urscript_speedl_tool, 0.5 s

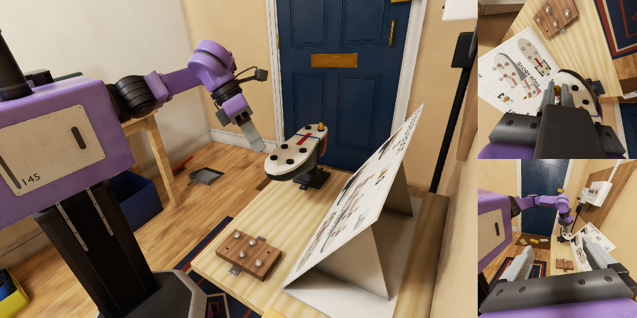R -361 120 295, 67 15 73, 71 -41 -57, 94. L 4 285 542, 39 89 -24, -10 30 95, 14. Camera 1293, -7 50 86, 99 14 0

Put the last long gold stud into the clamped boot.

speedl(in_tool([0.000, 0.000, 0.000, 0.00, 0.00, 0.00]), a=5) # right
rq_move(0) # right
speedl(in_tool([-0.129, 0.081, 0.016, -0.04, -0.16, -1.93]), a=5) # left
rq_move(229) # left
